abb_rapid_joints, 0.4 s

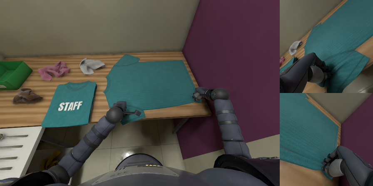R joints 1 27 11 95 29 -64 -3, 504 -421 17, 0 0 -100, 100 -8 0, 0, tips 15 37 125, 21 51 126, 4 52 126, -12 48 122, -27 49 109. L joints 7 17 -42 113 -8 -79 44, 435 68 18, 0 0 -100, -100 4 0, 0, tips 14 -39 125, 21 -50 125, 4 -50 125, -12 -47 122, -27 -49 109. Torso joints 761. Base. Head -5 54. Camera 122 -6 663, 58 -5 -81, -8 -100 0
T_ROB_R: MoveAbsJ [0.9,27.5,10.7,95.5,28.9,-63.7,-2.8], vmax, fine, tool0;
T_ROB_R: g_MoveTo 0.0;
T_ROB_R: Set_thumb [14.8,37.1,125.1];
T_ROB_R: Set_index [21.2,51.1,125.8];
T_ROB_R: Set_middle [3.5,52.4,125.6];
T_ROB_R: Set_ring [-12.5,47.6,122.1];
T_ROB_R: Set_little [-27.1,49.1,109.4];
T_ROB_L: MoveAbsJ [6.5,16.6,-42.2,113.1,-8.0,-78.9,43.5], vmax, fine, tool0;
T_ROB_L: g_MoveTo 0.0;
T_ROB_L: Set_thumb [14.0,-39.4,124.9];
T_ROB_L: Set_index [21.3,-49.5,125.4];
T_ROB_L: Set_middle [3.9,-49.8,125.0];
T_ROB_L: Set_ring [-12.4,-46.7,121.9];
T_ROB_L: Set_little [-27.2,-49.0,109.4];
Set_torso [761.0];
Set_base [0.0,0.0,0.0];
Set_head [-4.5,54.5];

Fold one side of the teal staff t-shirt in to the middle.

T_ROB_R: MoveAbsJ [2.8,28.2,10.4,96.0,29.1,-65.9,-2.1], vmax, fine, tool0;
T_ROB_R: Set_thumb [20.6,80.2,101.1];
T_ROB_R: Set_index [18.4,27.3,113.8];
T_ROB_R: Set_middle [4.9,39.5,118.6];
T_ROB_R: Set_ring [-12.4,48.3,122.0];
T_ROB_R: Set_little [-27.5,49.9,109.4];
T_ROB_L: MoveAbsJ [10.3,15.3,-40.5,115.3,-5.3,-84.3,41.0], vmax, fine, tool0;
T_ROB_L: Set_thumb [20.9,-81.2,100.5];
T_ROB_L: Set_index [18.2,-25.4,112.9];
T_ROB_L: Set_middle [5.0,-39.4,119.5];
T_ROB_L: Set_ring [-12.4,-47.4,121.9];
T_ROB_L: Set_little [-27.1,-49.8,109.4];
